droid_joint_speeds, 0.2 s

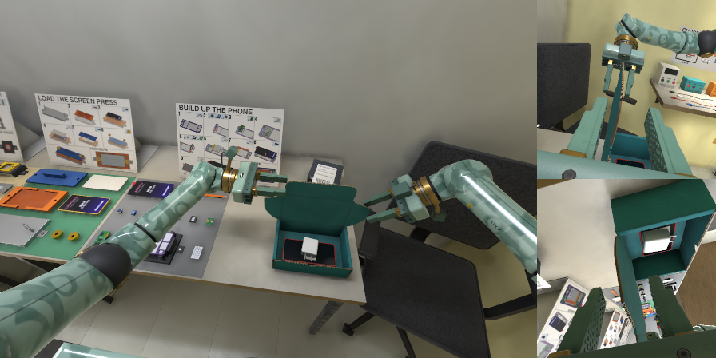R joints 45 42 -42 76 126 -93 -48, 504 -223 164, 0 71 -70, -100 0 0, 44. L joints 37 20 -35 71 146 -79 113, 499 26 236, -1 -100 0, -100 1 -1, 38. Torso joints 411. Base. Camera 123 10 649, 69 9 -72, 13 -99 0

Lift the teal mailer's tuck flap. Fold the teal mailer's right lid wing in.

[-0.08, -0.15, -0.03, -0.04, -0.19, 0.16, -0.06, 0.63, 0.03, -0.11, -0.05, -0.02, -0.10, 0.11, -0.01, 0.68, 0.000, 0.000, 0.000, 0.00]
